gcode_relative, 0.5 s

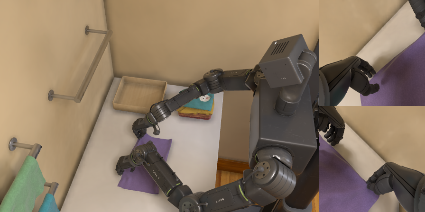R 576 -143 848, 0 0 -100, 100 5 0, 0, tips 12 37 103, 18 43 106, 3 41 105, -11 38 102, -24 40 91. L 591 27 829, -3 1 -100, -100 5 3, 24, tips 11 -21 104, 19 -58 106, 3 -58 106, -11 -58 102, -24 -59 92. Base. Camera 302 765 2121, 13 -65 -75, -98 -20 0

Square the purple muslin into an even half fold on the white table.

T1 G91 G1 X0.0 Y0.0 Z0.0 A0.0 B0.0 C0.0 S0.3
T2 G91 G1 X0.6 Y-0.5 Z-15.2 A0.0 B0.0 C0.0 S22.4
T2 M100 (thumb) 0.9 -0.6 0.6
T2 M100 (index) -0.9 0.6 0.1
T2 M100 (middle) 0.0 1.1 0.2
